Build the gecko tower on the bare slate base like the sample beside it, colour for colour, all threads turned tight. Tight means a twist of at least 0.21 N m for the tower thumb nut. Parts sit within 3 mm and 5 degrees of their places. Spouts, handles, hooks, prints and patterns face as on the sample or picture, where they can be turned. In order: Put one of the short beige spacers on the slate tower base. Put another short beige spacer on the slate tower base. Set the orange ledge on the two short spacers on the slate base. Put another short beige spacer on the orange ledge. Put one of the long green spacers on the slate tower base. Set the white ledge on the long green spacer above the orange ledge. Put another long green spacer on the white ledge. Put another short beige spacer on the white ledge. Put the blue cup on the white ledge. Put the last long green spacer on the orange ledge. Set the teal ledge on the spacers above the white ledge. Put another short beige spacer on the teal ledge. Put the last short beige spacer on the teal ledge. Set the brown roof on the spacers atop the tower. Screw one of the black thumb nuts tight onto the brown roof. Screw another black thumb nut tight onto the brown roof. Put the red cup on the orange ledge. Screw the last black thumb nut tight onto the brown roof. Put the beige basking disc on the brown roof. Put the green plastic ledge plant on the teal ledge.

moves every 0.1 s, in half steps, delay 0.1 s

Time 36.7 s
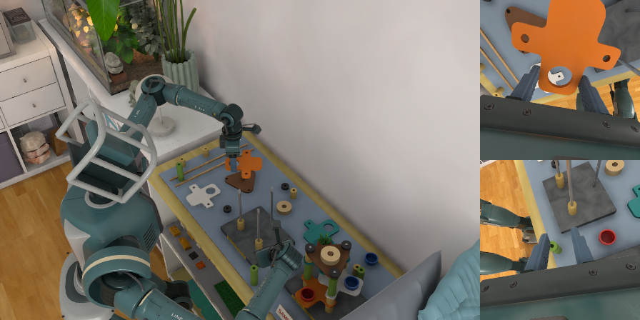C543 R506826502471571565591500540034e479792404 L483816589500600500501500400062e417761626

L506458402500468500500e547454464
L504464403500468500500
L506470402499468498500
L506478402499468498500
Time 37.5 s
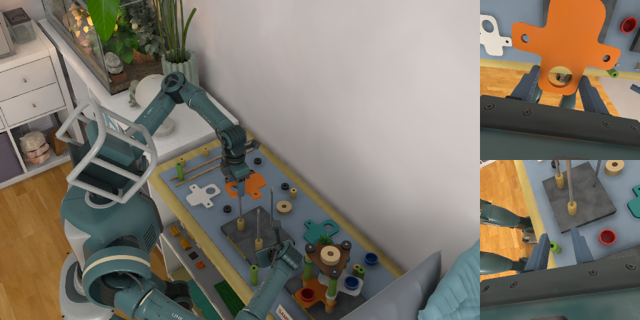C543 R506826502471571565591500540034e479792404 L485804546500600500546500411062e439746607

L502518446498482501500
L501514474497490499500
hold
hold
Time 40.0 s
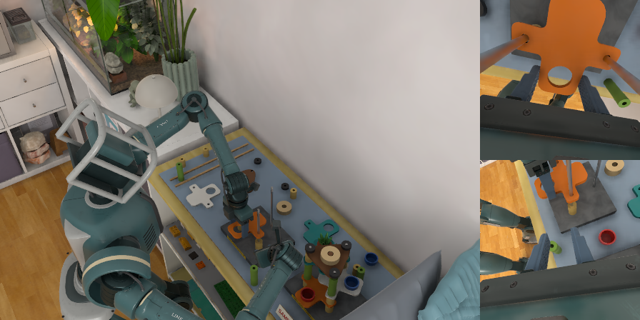C543 R506826502471571565592500540034e479792404 L486842536500600499556499417062e454759597

L500528500
hold
hold
hold
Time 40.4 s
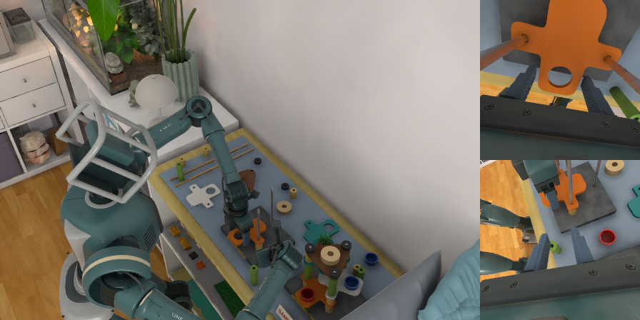C543 R506826502471571565592500540034e479792404 L486850536500600500556500417072e456762596

hold
L500478500
L499456503
L495446517502508495500
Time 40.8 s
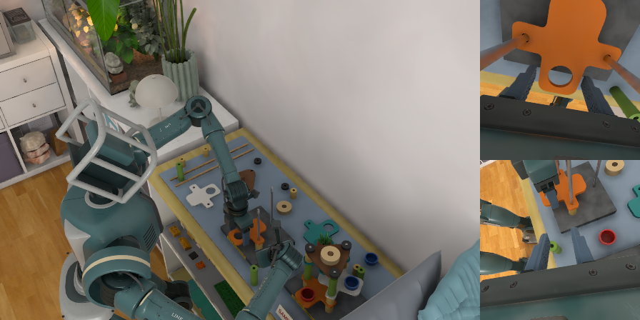C543 R506826502471571565592500540034e479792404 L486848536500600500556500417072e456761596

L489450536507516489500
L484464550509524484500
L480484558509528482493
L479498562508530480500e447486548
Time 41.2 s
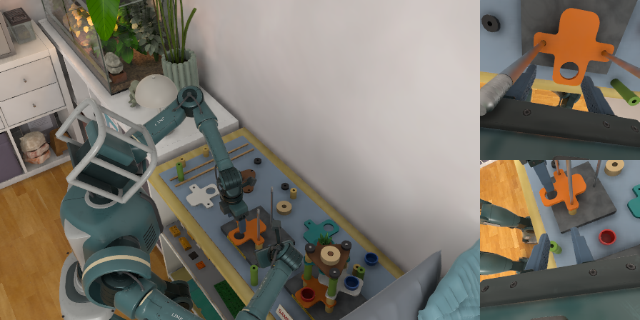C543 R506826501471571565591500540034e479792404 L484838543508600504547500412072e449755602

L482504564508530480493e444498551
L483508561507530478493e437528562
L488510562505528479493e430546567
L496512561505528479493e423554565
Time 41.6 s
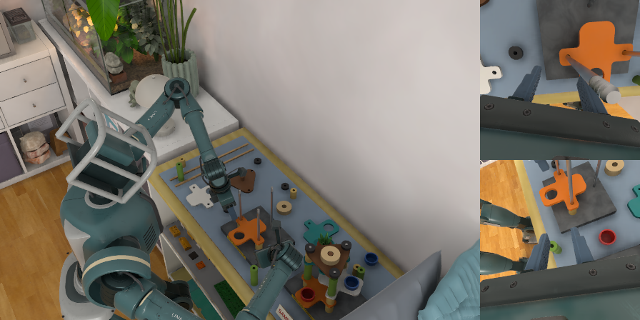C543 R506826501471571565592500540034e479792404 L480838556524597506526499403058e436756614

L509512561503528478493e418562556
L522512558503528478493e419562547
L534510556501528478493e430542531
L549510550500526481495
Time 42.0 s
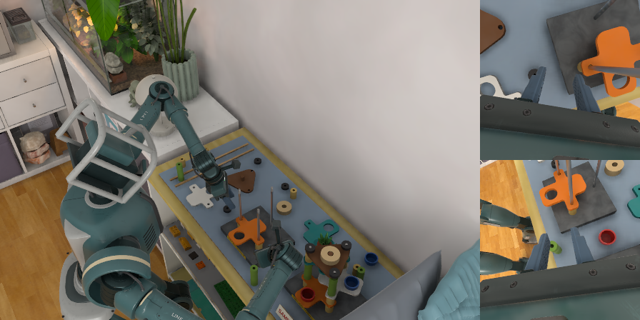C543 R506826502471571565592500540034e479792404 L481841569540591501505499400044e419768627

L563510548500522483500
L578512547
L590512545
L596510538e557490480
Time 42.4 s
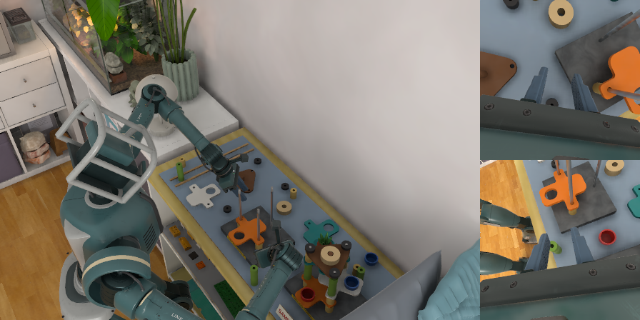C543 R506826502471571565592500540034e479792404 L494843579550586495490500401039e414772629

L599510533e565488473
L600510531500500500500e569492467
L602510530
L600510531
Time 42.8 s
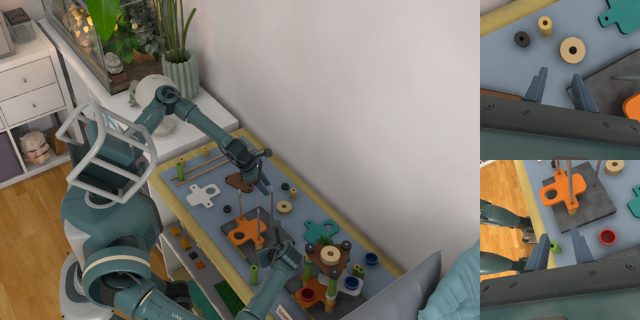C543 R506826502471571565592500540034e479792404 L515845587550587495490500401039e427770623

L593514531
L576520524
L554522515
L528514507
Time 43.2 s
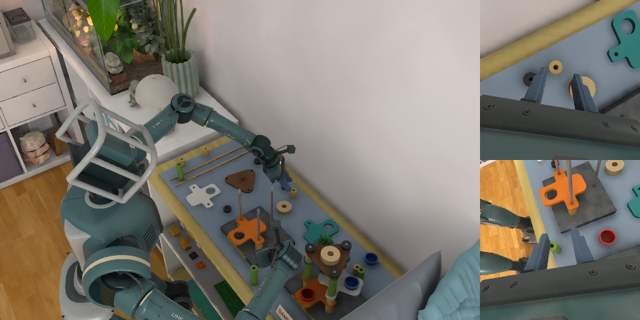C543 R506826502471571565592500540034e479792404 L535848594550587494490500401039e440774616

hold
L500500500
hold
L500504500
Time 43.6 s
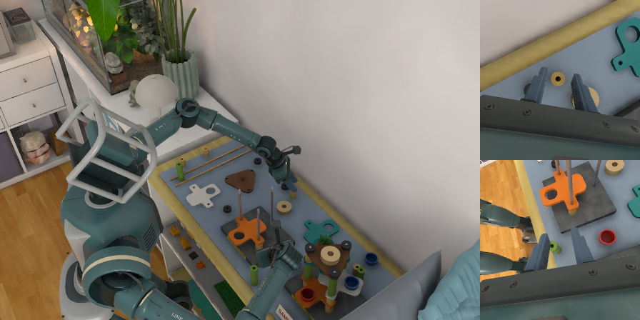C543 R506826502471571565592500540034e479792404 L538850595550586495490500401039e443776613

L500514500
L498524501
L498532501
L500534500
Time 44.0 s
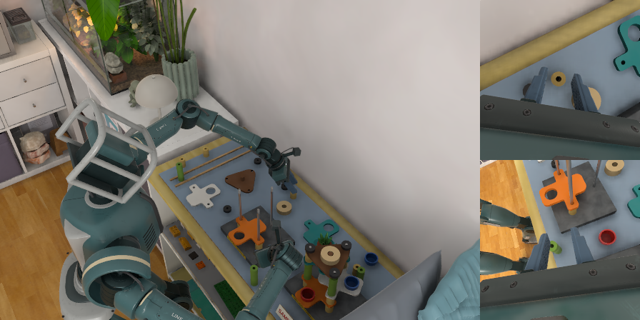C543 R506826502471571565592500540034e479792404 L538853595550586495490500401039e443778613

L500532500
L500526500500500500495
L500516500
L500506500500500500495
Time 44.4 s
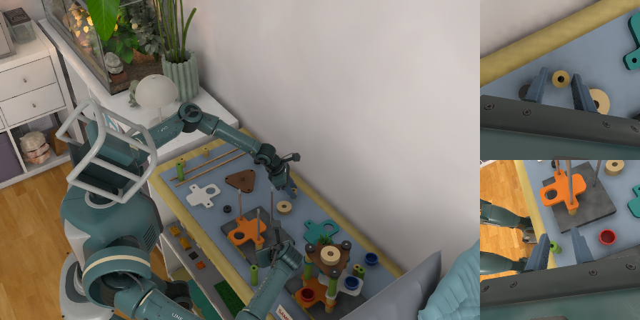C543 R506826502471571565592500540034e479792404 L538859595550587495490500401034e445781612

hold
L500500500500500500495
hold
L500500500500500500495
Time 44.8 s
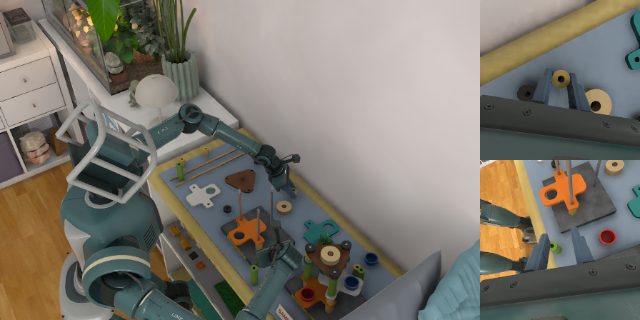C543 R506826502471571565592500540034e479792404 L538860595550587495490500401025e445781612

hold
hold
L493474498
Re500500500 L482448496e481462517
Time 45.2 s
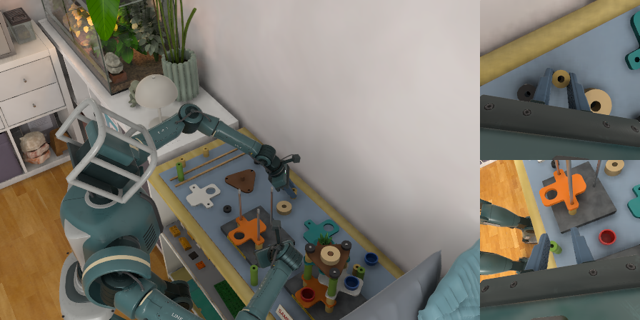C543 R506826502471571565592500540034e479792404 L538860595550587495490500401024e445781612

L462426488e463444528
L443420482
L434418474
L432418469
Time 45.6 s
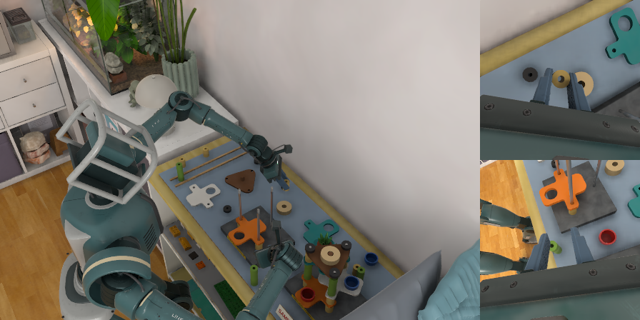C543 R506826501471571565591500540034e479792404 L529844592550586495490500401024e437772617

L437422454
L445426441
L454432429
L461436418
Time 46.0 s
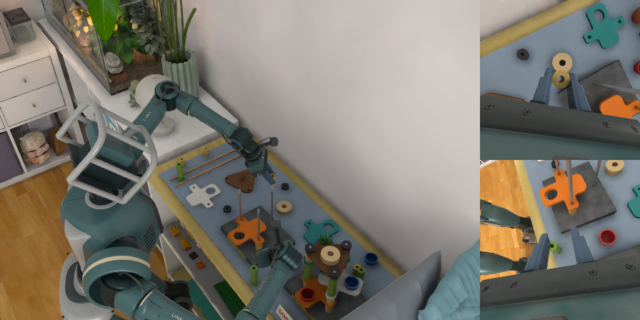C543 R506826502471571565591500540034e479792404 L516828581550586495490500401024e427764622

L467442412e515460482
L473448412500502500500e525458474
L480456418e528464471
L484462423e529468469
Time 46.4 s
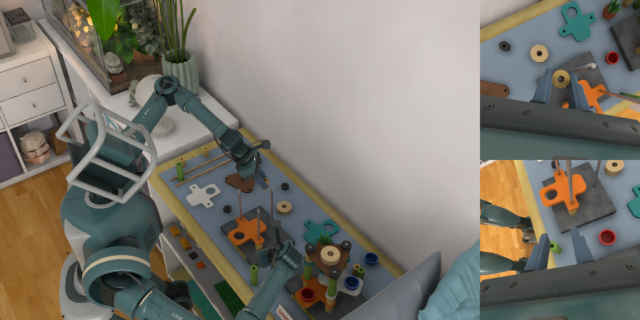C543 R506826502471571565592500540034e479792404 L509816563550586495489500401024e430756619

L485462421e532466463
L485460414e535462456
L483460410
L482464413
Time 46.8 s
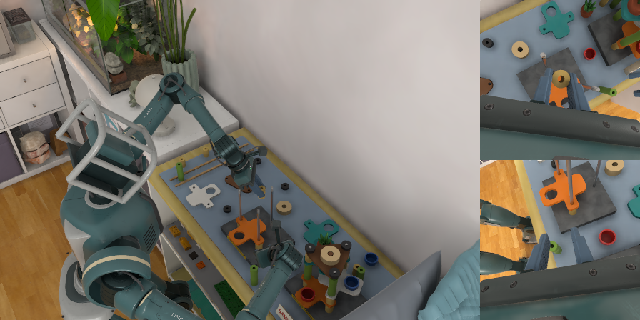C543 R506826502471571565591500540034e479792404 L506807546550586495489500401024e437748611

L485476427
L490490446
L496498472
hold
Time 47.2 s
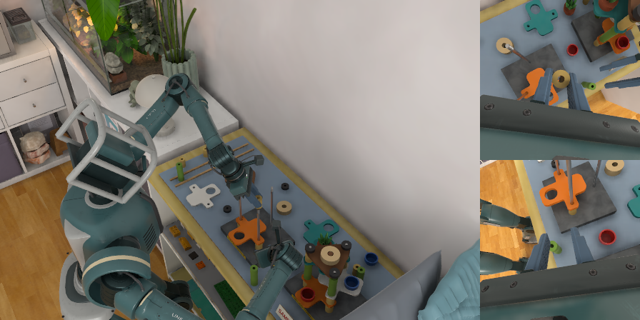C543 R506826501471571565591500540034e479792404 L503803532550586495489500401024e443743601

hold
hold
L500506500
L500510500
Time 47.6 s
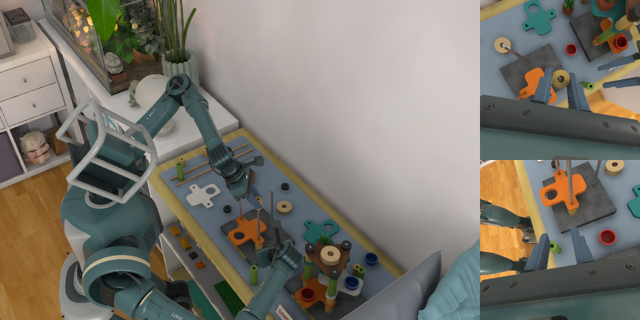C543 R506826502471571565591500540034e479792404 L503803531550586495489500401024e444743600

L500512500
L500514500
L500514500
L500510500
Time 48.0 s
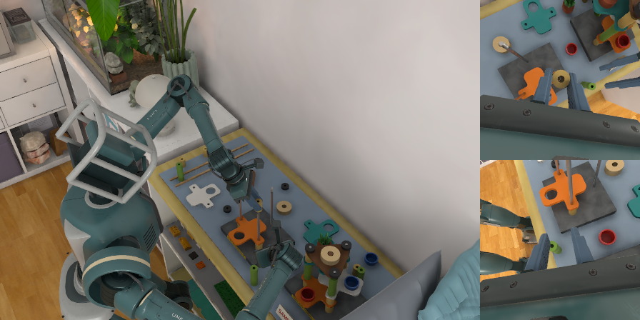C543 R506826502471571565592500540034e479792404 L503806531550586494489500401024e445744600

L500506500
hold
hold
hold
L500524500e505504496
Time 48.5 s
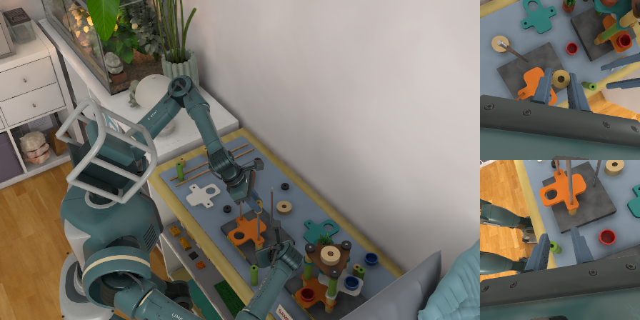C543 R506826502471571565592500540034e479792404 L503807531550586495489500401024e445744600

L500550500e513514495
L500570500e520526495
L500576500e522532496
L500578500e523538494
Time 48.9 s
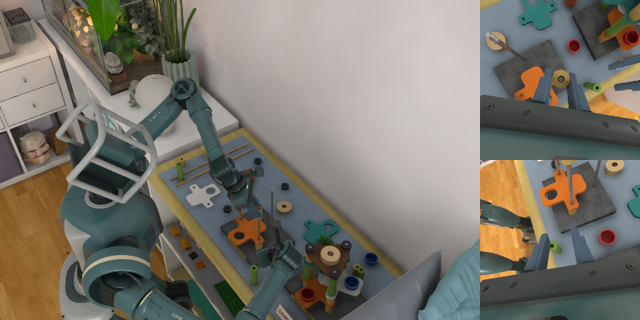C543 R506826502471571565592500540034e479792404 L503816531550586495489500401024e448747599

L500578500e523540494
L498578501e523542492
L500574500e521542493
L500562500e517538494
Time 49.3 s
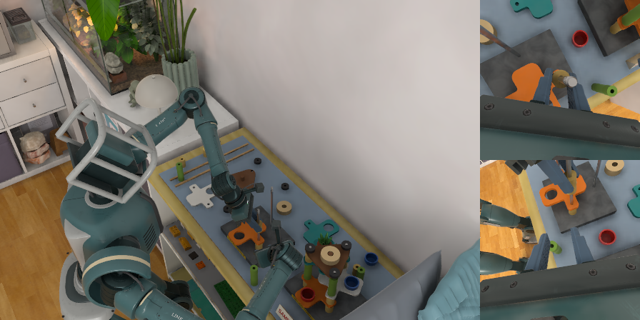C543 R506826502471571565592500540034e479792404 L503833531550586495489500401024e453756598

L500548500500500500510e513528493
L500526500
hold
hold
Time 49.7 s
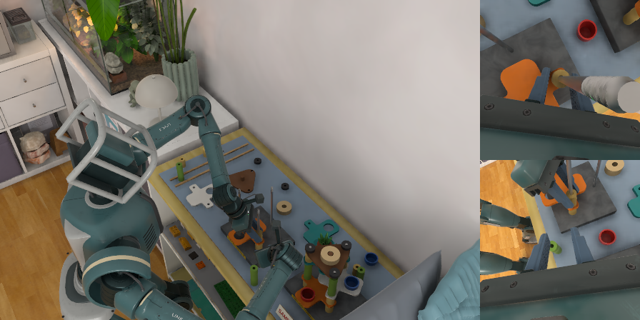C543 R506826502471571565592500540034e479792404 L504844531550586495489500401034e455762597

hold
hold
R493514498 L484492502
R482530498500500500505 L466484506501498502500
R471548495 L449482512499494504500
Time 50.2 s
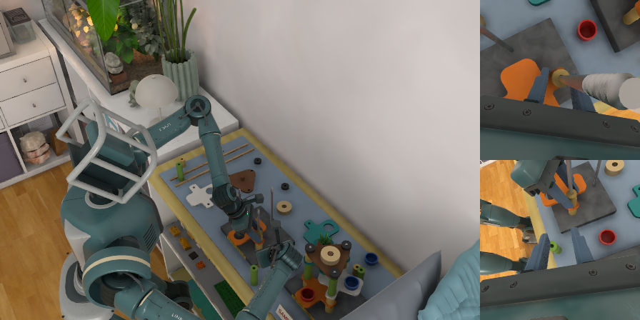C543 R505827501471571565592500540034e479792404 L503843531550586495489500401034e455762597

R467556497 L436486518501488508540
R471552495 L421492528500482513540e478484522
R478536497 L411496537500480517537e473484524
R489518498 L415504555500478519500
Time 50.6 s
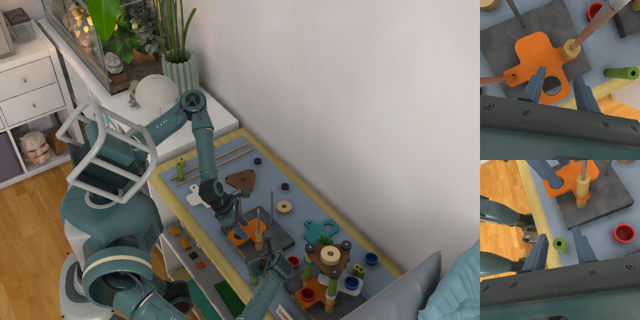C543 R499837501471571565592500540039e476797401 L489840535545589498498500400049e451759602

R496508499 L425510571500476519500
L438516583500476517500
L450518592498476518500
L460520597496476518500e403542574
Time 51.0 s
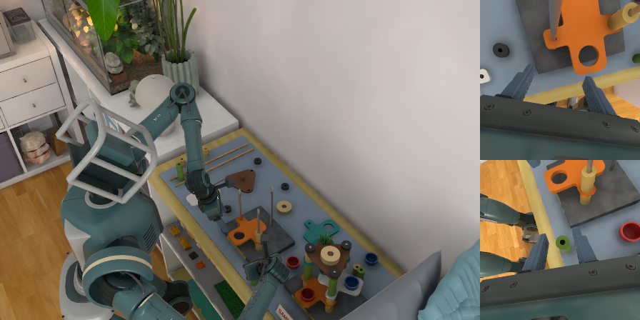C543 R497840500471571565591500540039e475798400 L473842549533594505514500401077e440760613

L469522600496476518500e395558569
L474522602495478517500
L476522602495478517500
L478524601495476517500e404538529
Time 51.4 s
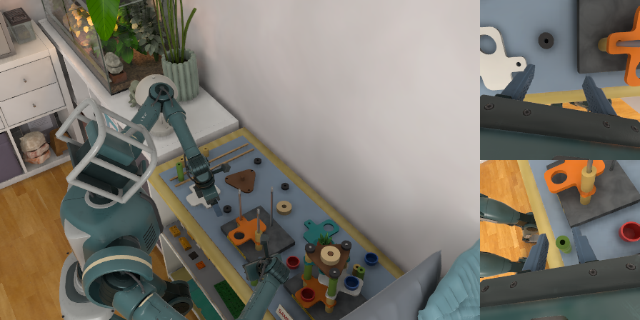C543 R497840500471571565592500540039e475798400 L465846570520598505531499405077e417769628

L480524600495476517500
L481526602495476517500
L481526598495478515500
L485528577493482511500
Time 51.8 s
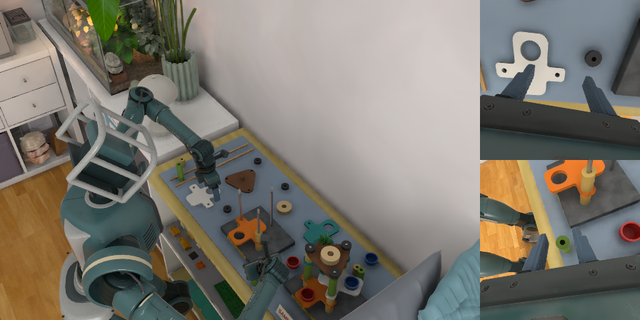C543 R497840500471571565592500540039e475798400 L461851592507600503547499412077e399776632

L490526550496486508500
L494518525
L499506509501498502500
hold
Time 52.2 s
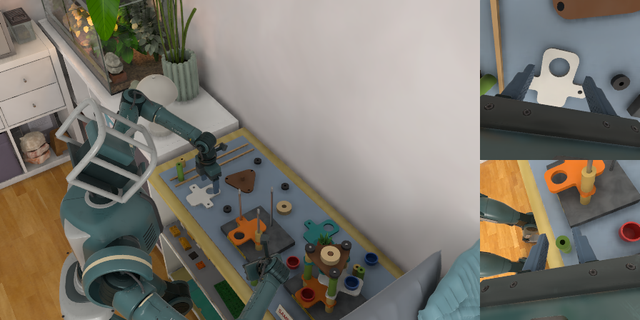C543 R497840500471571565592500540039e475798400 L458857603501600500556499417077e393778632

hold
hold
hold
R500514500
R500530500
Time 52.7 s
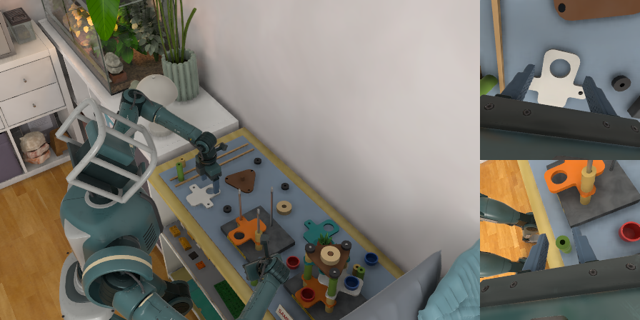C543 R497840500471571565591500540039e475798400 L458856604501600500556499417077e393778632

R500538500
R500538500
R501536502
R501532502499500498495
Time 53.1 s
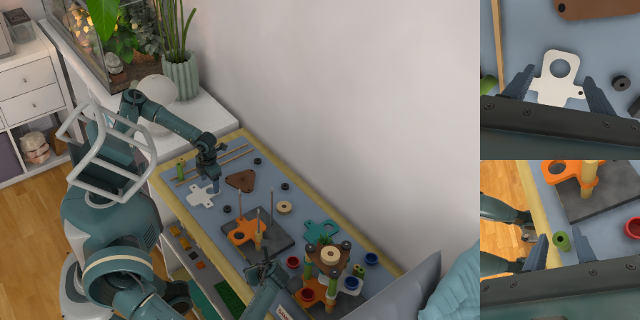C543 R497847500471571565591500540039e475801401 L458856604501600500556499417077e393778632

R500520500
R499508498498500501495
R500502500498500501495
R500500500500500500495
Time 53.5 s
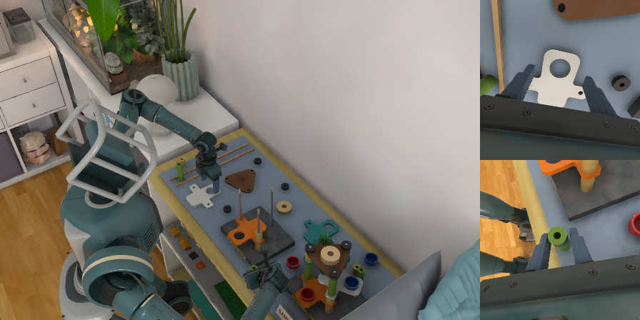C543 R498852500472571564591500541031e474803402 L458856604501600500556499417077e393778632

R500500500500500500495
R500498500500500500495
R500498500500500500495
hold
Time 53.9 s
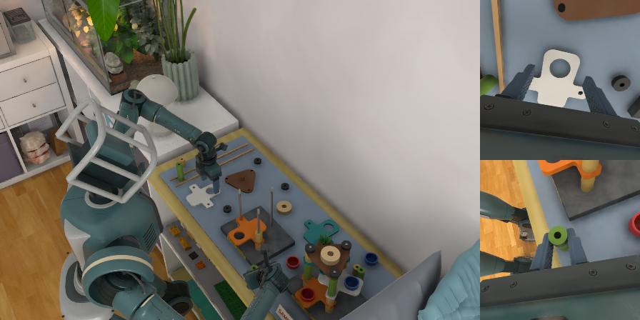C543 R498852501472571564591500541023e475803402 L458856604501600500556499417077e393778632

R502496499500500500495
R506476506
R512450515
R523428530e526470525
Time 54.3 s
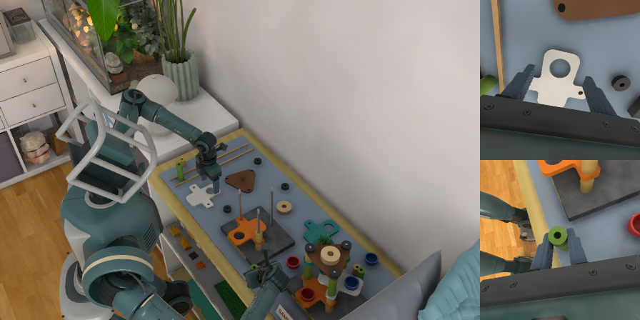C543 R498850501472571564591500541023e475802402 L458856604501600500556499417077e393778632

R535418545e536462542
R542414553
R544416554
R544416554
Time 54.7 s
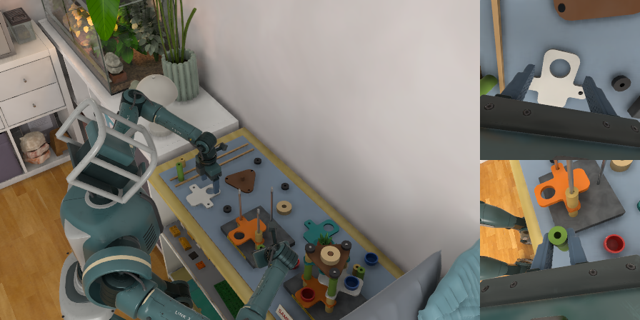C543 R505833509471571564591500541023e482795410 L458857604501600500556499417077e393778632

R543416557
R543416557
R543418557
R540420560
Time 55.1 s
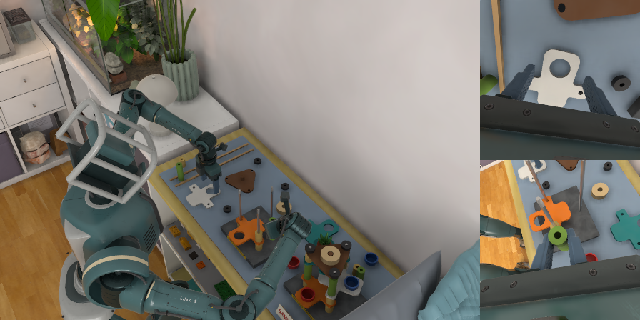C543 R514815521471571564591500541023e488786425 L458856604501600500556500417077e393778632

R534422567
R526424574
R513432580
R488454587
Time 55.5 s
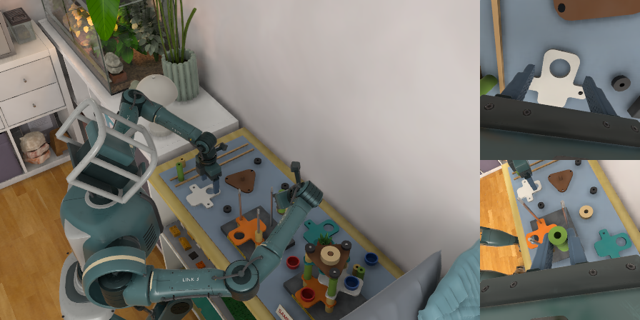C543 R521798535471571564591500541023e490776444 L458856604501600500556500417077e393778632

R467480588
R464504572
R470518549
R483516523
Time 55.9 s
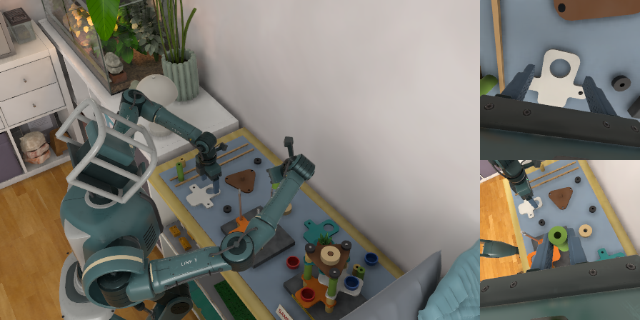C543 R516792553471571564591500541023e488771460 L458857604501600500556499417077e393778632

hold
R502500499500502500500
hold
hold
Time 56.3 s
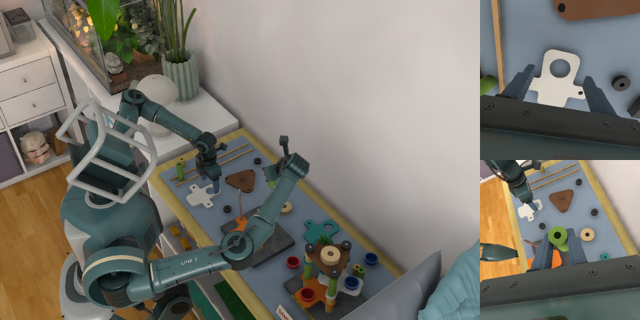C543 R514794556472571564592500540023e488772461 L458856604501600500556499417077e393778632

R500504500 L500516500
R500508500 L500532500
R500514500 L500538500
R500514500 L500532500
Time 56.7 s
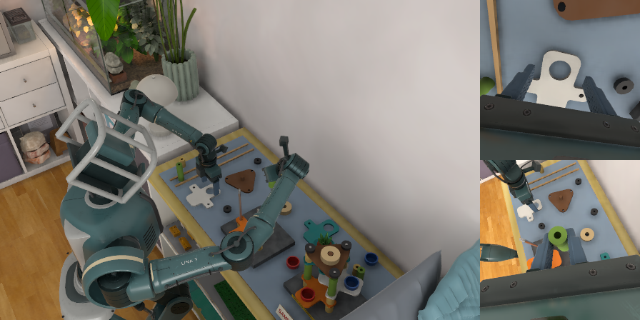C543 R514795556472571564592500540023e488773461 L458860604501600500556499417077e394779632

R500512500 L500518500
R500510500 L500506500
hold
R500504500
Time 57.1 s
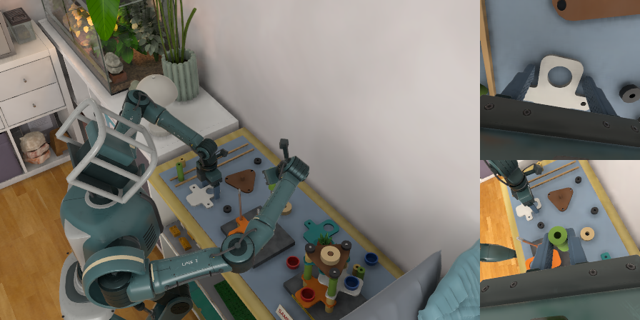C543 R514798556472571564592500540023e488774460 L459864604501600500556499417077e396779632

hold
hold
R499526498 L500502500500500500495
R499554498
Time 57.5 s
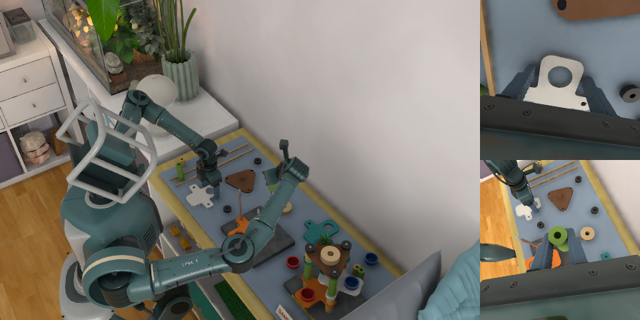C543 R514798556472571564592500540023e488775460 L458864604501600500556499417077e396779632

R500574500 L500502500500500500495
R500582500
R500580500 L500500500500500500495
R500582500
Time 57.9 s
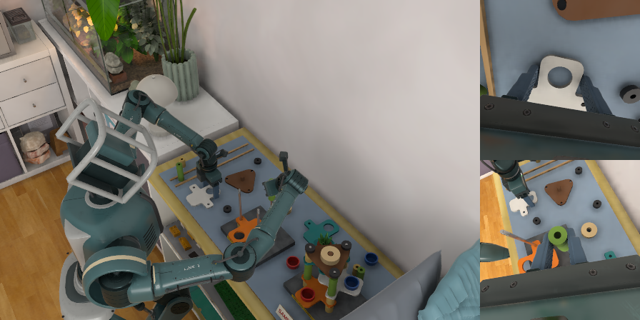C543 R514812556472571564592500540023e488782459 L458865604501600500556499417068e396779632

R500584500 L500500500500500500495
R500582500
R500582500
R500580500
